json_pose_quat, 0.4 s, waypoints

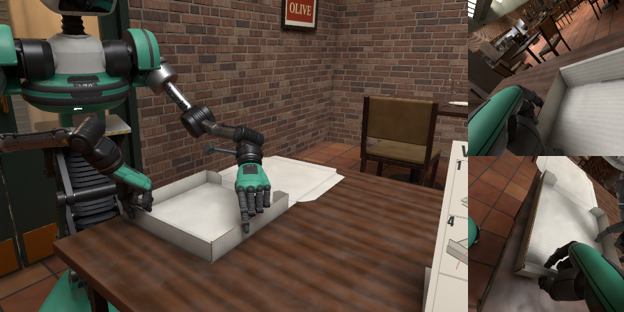R 502 -4 811, 1 -14 -99, 0 99 -14, 0, tips 17 47 123, 16 80 125, 6 43 64, -10 41 57, -21 40 52. L 680 198 810, 24 -15 -96, -81 52 -28, 49, tips 15 -4 124, 15 -91 126, 6 -44 74, -10 -40 66, -21 -39 59. Base. Camera 1228 -199 1182, -79 53 -30, 56 83 0
{"right": {"position": [0.502, -0.004, 0.811], "rotation": [0.004, 0.001, 0.998, -0.069], "gripper": 0.000, "thumb": [0.017, 0.047, 0.123], "index": [0.016, 0.080, 0.125], "middle": [0.006, 0.043, 0.064], "ring": [-0.010, 0.041, 0.057], "little": [-0.021, 0.040, 0.052]}, "left": {"position": [0.680, 0.198, 0.810], "rotation": [0.071, -0.474, 0.869, -0.125], "gripper": 0.049, "thumb": [0.015, -0.004, 0.124], "index": [0.015, -0.091, 0.126], "middle": [0.006, -0.044, 0.074], "ring": [-0.010, -0.040, 0.066], "little": [-0.021, -0.039, 0.059]}, "base": [0.000, 0.000, 0.000]}

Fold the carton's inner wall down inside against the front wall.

{"right": {"position": [0.505, -0.004, 0.809], "rotation": [0.001, 0.004, 1.000, -0.005], "thumb": [0.020, 0.074, 0.109], "index": [0.018, 0.054, 0.120], "middle": [0.006, 0.045, 0.063], "ring": [-0.010, 0.043, 0.055], "little": [-0.022, 0.042, 0.051]}, "left": {"position": [0.680, 0.198, 0.793], "rotation": [0.080, -0.496, 0.854, -0.135], "gripper": 0.053, "thumb": [0.017, 0.000, 0.124], "little": [-0.022, -0.039, 0.059]}}
